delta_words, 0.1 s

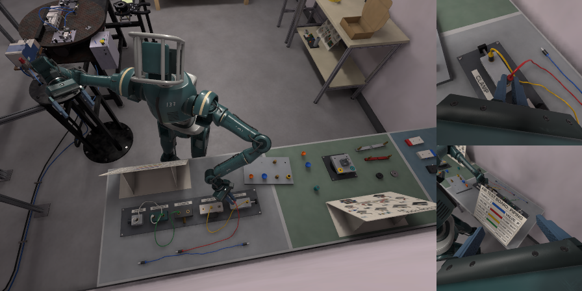R -582 738 580, 57 58 -59, -51 -32 -80, 110. L 109 1152 291, 58 71 -41, -57 0 -82, 12. Base. Camera 2099, 2 88 48, 100 -3 0

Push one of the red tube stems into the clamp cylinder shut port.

R right 0 L left 1 down 10 near 1 close 12 B500500500
